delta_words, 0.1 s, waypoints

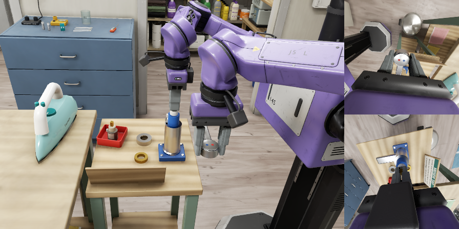R 29 434 729, 0 100 0, 8 0 -100, 8. L 101 394 488, 0 100 0, -100 0 -8, 41. Base. Camera 623, 3 54 84, 100 -5 0

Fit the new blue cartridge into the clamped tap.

R down 10 cw 1 close 8 L right 1 up 1 tipaway 0 close 10 B500500500
